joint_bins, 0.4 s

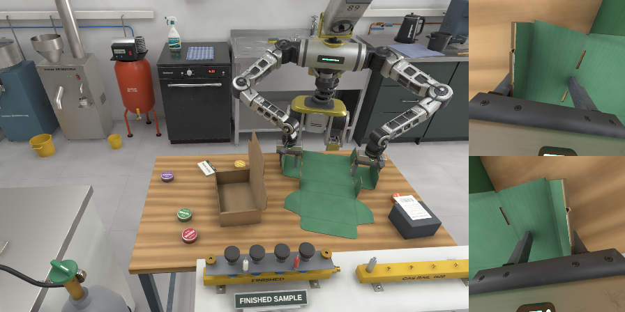R joints 67 36 -100 99 68 -66 69, 392 -120 16, 0 8 -100, 0 -100 -8, 55. L joints 72 49 -107 102 71 -61 58, 393 220 14, 0 -4 -100, 0 -100 4, 81. Torso joints 478. Base. Camera 1501 -129 883, -78 -18 -61, -23 97 1

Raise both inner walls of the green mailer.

128 123 127 125 126 124 132 127 128 129 128 128 129 129 127 185 128 128 128 128
